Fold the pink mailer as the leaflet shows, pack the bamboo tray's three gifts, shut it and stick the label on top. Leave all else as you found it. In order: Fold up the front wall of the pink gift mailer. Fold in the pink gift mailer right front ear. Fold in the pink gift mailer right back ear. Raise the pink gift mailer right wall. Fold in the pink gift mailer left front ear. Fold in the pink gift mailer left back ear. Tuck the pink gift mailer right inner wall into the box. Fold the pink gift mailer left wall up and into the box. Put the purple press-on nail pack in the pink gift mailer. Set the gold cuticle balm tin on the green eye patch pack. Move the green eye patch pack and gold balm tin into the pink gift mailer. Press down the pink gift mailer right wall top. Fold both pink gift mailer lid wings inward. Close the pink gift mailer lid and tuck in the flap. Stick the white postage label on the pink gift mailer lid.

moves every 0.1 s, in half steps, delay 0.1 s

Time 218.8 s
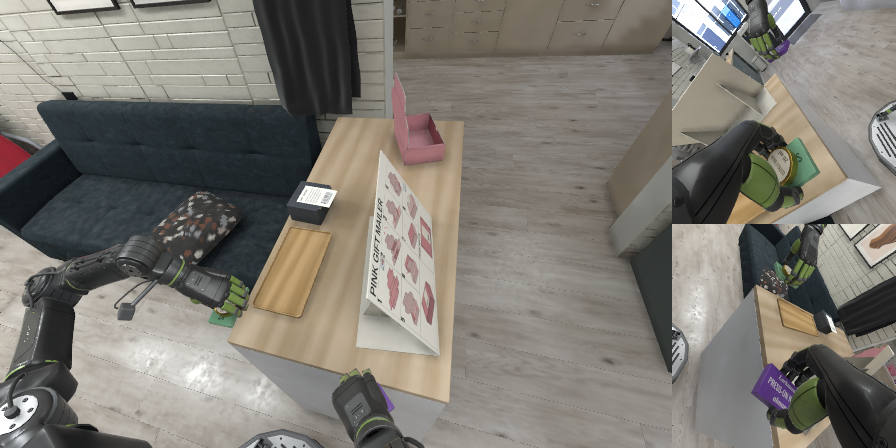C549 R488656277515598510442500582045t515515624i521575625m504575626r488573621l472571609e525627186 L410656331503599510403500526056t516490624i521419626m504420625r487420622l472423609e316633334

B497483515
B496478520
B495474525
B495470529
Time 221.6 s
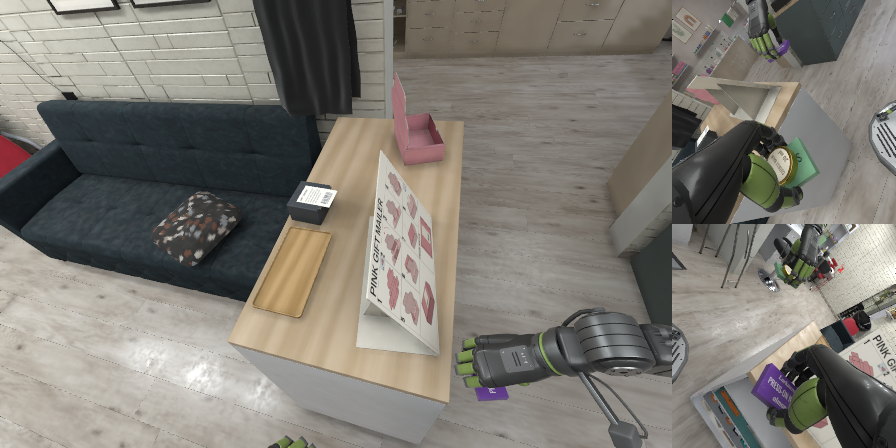C549 R547656290498598517401500488045t515515624i521575625m504575626r488573621l472571609e645627282 L463656248493599507431500427055t515490624i521419626m504420625r487420622l472423609e418633166

B492443555
B492445552
B493448549
B493452545
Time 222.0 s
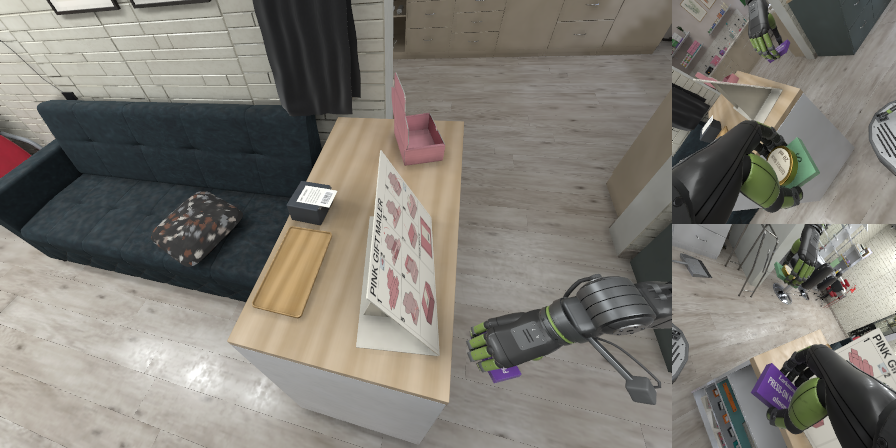C549 R553656297495598517403500474045t515515624i521575625m504575626r488573621l472571609e651627300 L476656243492599506443500418055t515490624i521419626m504420625r487420622l472423609e440633156

B493455543
B494459540
Rm501495499 B494463536
B495467531
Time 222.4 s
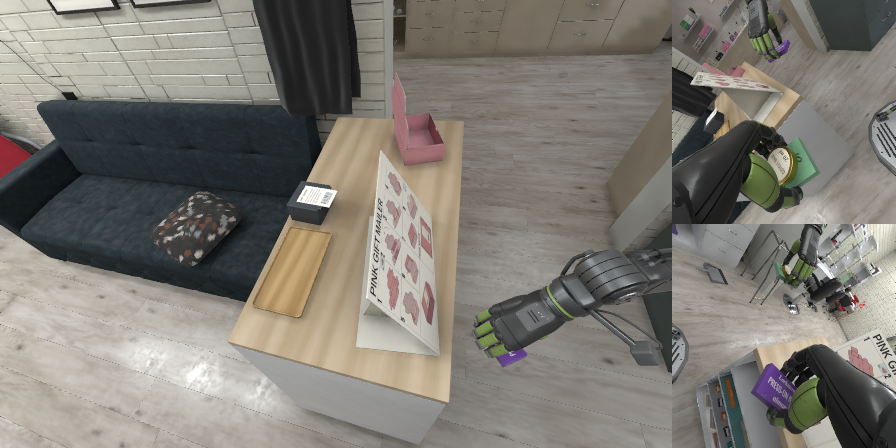C549 R558656305493598516408500460045t515515624i521575625m504575626r488573621l472571609e654627324 L489656240491599505455500411055t515490624i521419626m504420625r487420622l472423609e469633148

B495471528
B496475524
B496480519
B497484515
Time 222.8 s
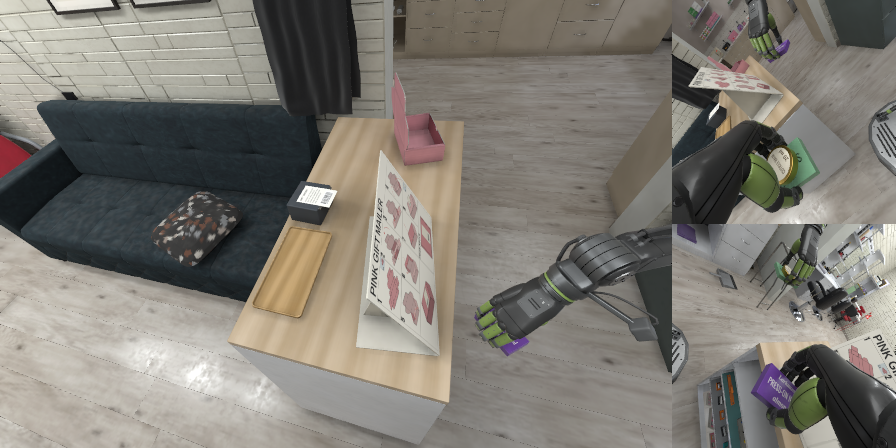C549 R560656309492598515412500453045t515515624i521575625m504575626r488573621l472571609e654627333 L496656239490599504462500407055t515490624i521419626m504420625r487420622l472423609e480633146

B498489511
B499494506
B500497502
B500498501
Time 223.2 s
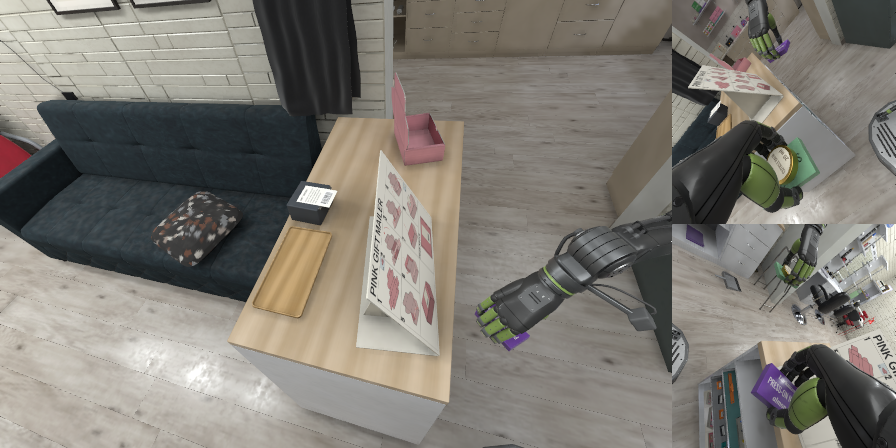C549 R561656311491598515413500450045t515515624i521575625m504575626r488573621l472571609e654627338 L500656239490599504465500406055t515490624i521419626m504420625r487420622l472423609e487633145

B500495502
B500491503
B500487504
B500484506
